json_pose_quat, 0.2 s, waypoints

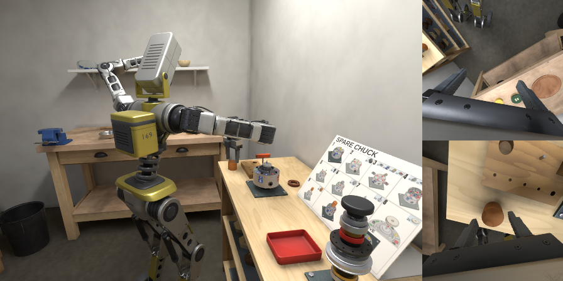R 408 -170 61, 0 0 -100, -27 -96 0, 66. L 331 316 410, 0 0 -100, 0 100 0, 110. Base. Camera -552 -799 509, 74 60 -28, 62 -78 -3
{"right": {"position": [0.408, -0.170, 0.061], "rotation": [0.001, -0.991, 0.137, 0.000], "gripper": 0.066}, "left": {"position": [0.331, 0.316, 0.410], "rotation": [0.000, 0.001, -1.000, 0.000], "gripper": 0.110}, "base": [0.000, 0.000, 0.000]}

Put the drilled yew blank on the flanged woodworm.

{"right": {"position": [0.409, -0.170, 0.037], "rotation": [0.001, -0.990, 0.139, -0.001]}}
